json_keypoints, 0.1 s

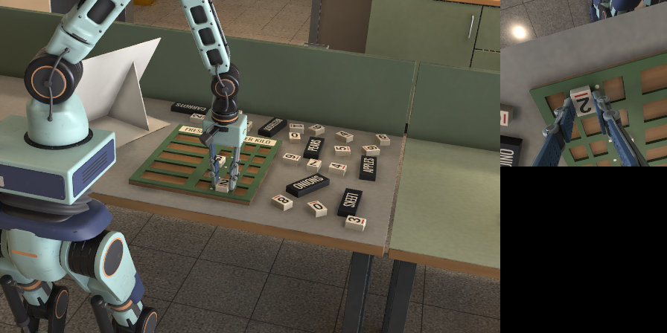R 242 -327 42, 17 2 -99, -1 100 2, 31. Base. Camera -1235 -748 850, 87 21 -45, 26 -96 6
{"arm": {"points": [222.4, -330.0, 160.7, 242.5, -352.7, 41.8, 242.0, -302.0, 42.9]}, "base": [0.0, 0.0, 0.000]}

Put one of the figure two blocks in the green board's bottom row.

{"arm": {"points": [221.2, -328.9, 158.9, 242.0, -337.3, 40.6, 241.8, -317.3, 40.8]}, "base": [-0.2, -0.1, 0.000]}
